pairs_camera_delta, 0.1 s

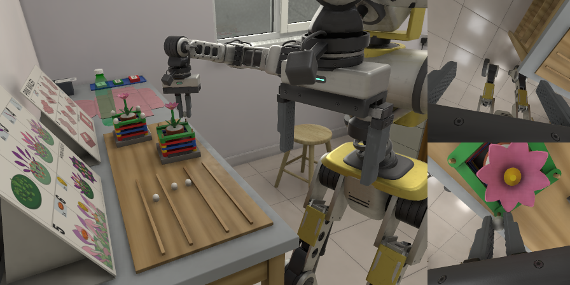R -92 -94 1009, 7 90 43, -99 1 15, 15. L 142 18 406, 7 90 43, -62 -30 72, 110. Base. Camera 1355, -7 -90 -43

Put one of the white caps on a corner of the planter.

R: position x=+0 y=+4 z=+2 grip=-15 | L: position x=+0 y=+0 z=+0 | base forward=+0 left=+0 turn_left=+0.0
